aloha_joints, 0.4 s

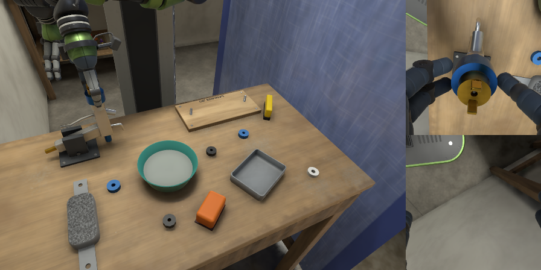R joints 0 -42 122 0 -110 0, 155 -221 106, 18 0 -98, 98 0 18, 126, tips 0 -75 146, 12 74 147, -12 74 147. L joints -50 2 101 -38 -91 -109, 394 -45 177, -1 0 -100, 90 44 -1, 45, tips 0 33 144, 12 -29 147, -12 -29 146. Torso joints 816. Camera 923 180 563, -71 6 -70, 3 100 6
[-0.865, 0.026, 1.761, -0.663, -1.588, -1.905, 0.36, 0.000, 0.033, 0.144, 0.012, -0.029, 0.147, -0.012, -0.029, 0.146, -0.005, -0.741, 2.135, 0.002, -1.915, 0.006, 1.00, 0.000, -0.075, 0.146, 0.012, 0.074, 0.147, -0.012, 0.074, 0.147, 0.816]

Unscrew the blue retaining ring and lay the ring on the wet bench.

[-0.744, -0.098, 1.895, -0.184, -1.126, -2.855, 0.31, 0.000, 0.030, 0.145, 0.012, -0.026, 0.147, -0.012, -0.027, 0.146, -0.005, -0.741, 2.135, 0.001, -1.915, 0.006, 1.00, 0.000, -0.075, 0.146, 0.012, 0.074, 0.147, -0.012, 0.074, 0.147, 0.816]
